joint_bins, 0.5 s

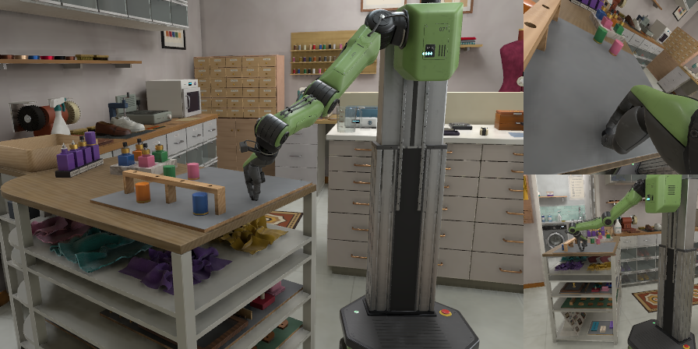R joints 35 36 41 -105 125, 407 -568 906, 1 0 -100, -90 -44 -1, 2, tips 15 34 124, 16 58 125, 6 44 68, -10 40 60. Torso joints 828. Base. Camera 1624 -475 1260, -97 -5 -24, -5 100 -2

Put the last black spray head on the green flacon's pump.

125 131 144 114 126 0 129 123 131 127 131 130 128 129 125 128 129 126 128 128 128 128
